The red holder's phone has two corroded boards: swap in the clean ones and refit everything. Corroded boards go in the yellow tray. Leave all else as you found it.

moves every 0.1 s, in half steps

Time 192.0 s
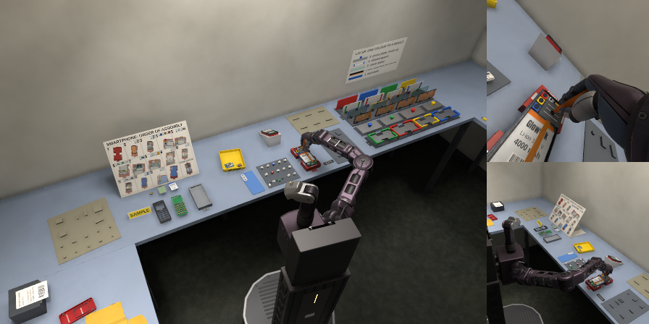C546 R591844617498598517455484588000t513533604i521547606m505544605r491536547l482535543e645802537

R505506490521500509500
R507506484531500514500t500509497i497493497m500497498
R508508482537500518500t500510496i497492497m500496498
R505508485529500514500t500512496i497491497e541528473
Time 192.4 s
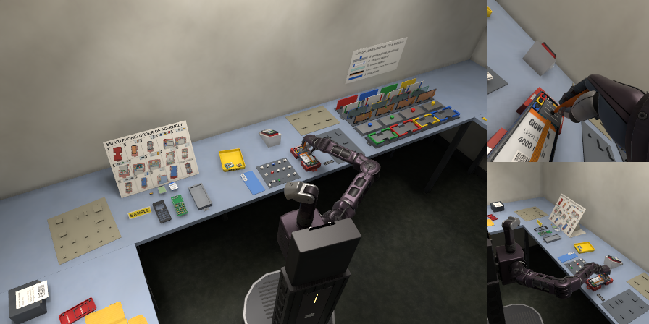C546 R592844615488592537458461582000t513533604i521547606m505544605r491536547l482535543e653807532

R501506491516500509500t501513495m500495497
R499502496i497490496
R497496499t500512495m500494497
R499490498
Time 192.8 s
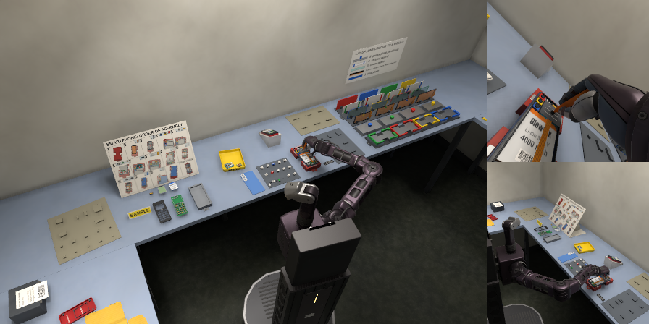C546 R592844615486590541459457580000t513533604i521547606m505544605r491536547l482535543e656808530

R499482496t500508497i498492497m500496498
R506482493
R517486489497500499500t500509497
R536494482492500497500
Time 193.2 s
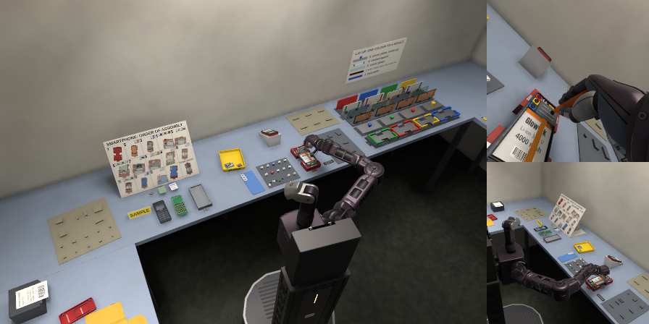C546 R595841613487591540458458581000t513532604i521547606m505544605r491536547l482535543e657807529

R553500477486500493500
R566506472483500490500
R576510468481500490500
R579514465482502492500
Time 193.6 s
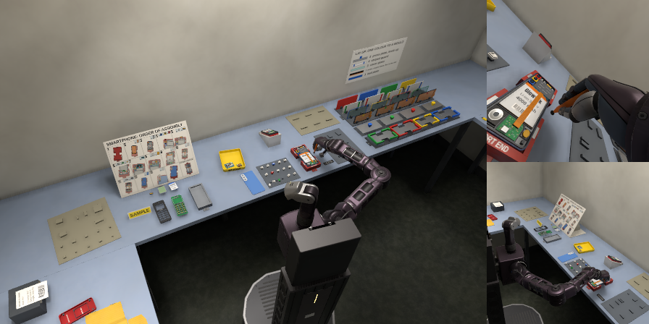C546 R609843608492595530456470585000t513532604i521547606m505544605r491536547l482535543e663808523

R580516464484502491500
R575516466484500491500
R564514472484500491500t500511496
R549514478489500494500
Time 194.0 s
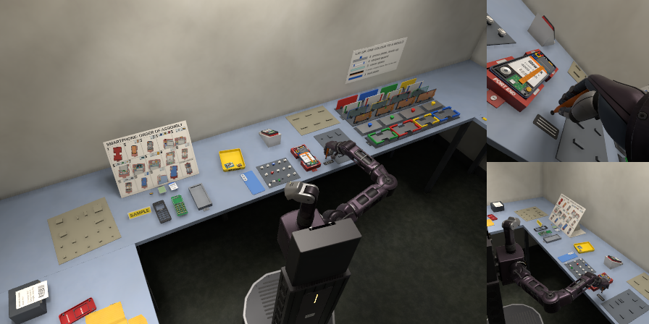C546 R623846601498598519456482588000t513533604i521547606m505544605r491536547l482535543e669813516

R533512485494502496500
R517510489
R507504495
hold
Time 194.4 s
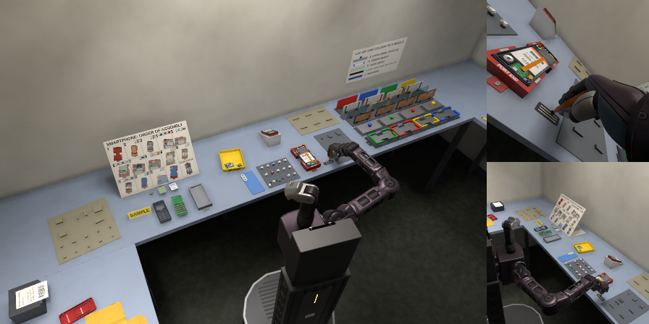C546 R627848600499598518456483588000t513533604i521547606m505544605r491536547l482535543e671815514

hold
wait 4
R497502499
R496508500
R495512498
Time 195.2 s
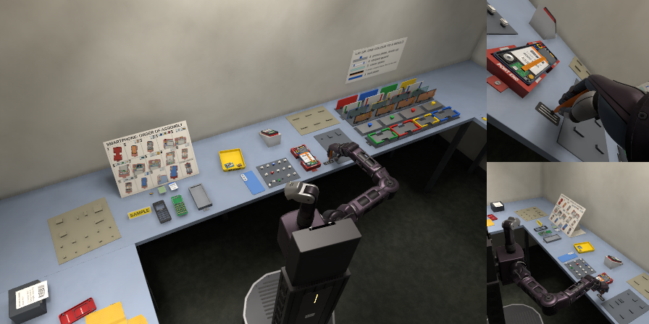C546 R627849600499598518456484588000t513533604i521547606m505544605r491536547l482535543e671815514

R497514497
R497514499
R497512499
R497508499
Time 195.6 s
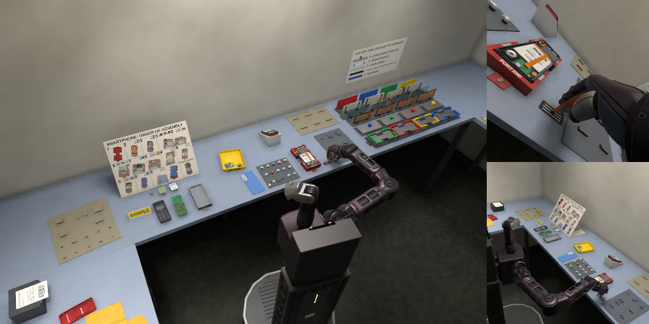C546 R626852600499598518456483588000t513533604i521547606m505544605r491536547l482535543e671816514

R499506498
R499506498t500511496i498493498m500495497
Rt500513495i497492497
R500500500m499494496
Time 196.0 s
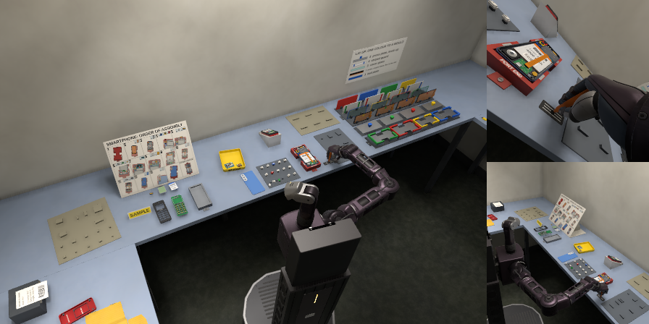C546 R626852600499598518456483588000t513533604i521547606m505544605r491536547l482535543e671816514

R498494501498498501500
R498486501
R497480499t501513495m500495497
R491468495t500509497i498493498m501497498
